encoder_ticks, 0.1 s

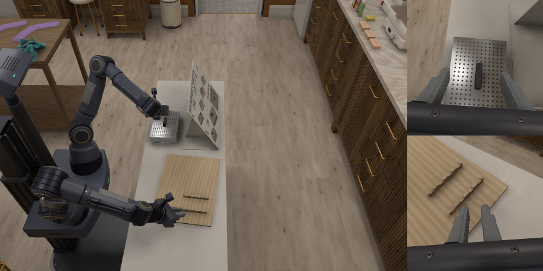R joints -1 21 -13 100 39 31 97, 570 -219 106, 57 43 -71, 60 -80 0, 16. L joints 23 25 46 101 108 -99 128, 437 324 154, 2 67 -75, 100 -4 -1, 70. Torso joints 430. Base. Camera 688 -910 1306, -2 68 -73, 100 1 -1
2039,2290,1901,3189,2497,2404,3157,16,2305,2336,2577,3201,3282,917,3500,70,430,0,0,2048

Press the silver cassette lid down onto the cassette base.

done
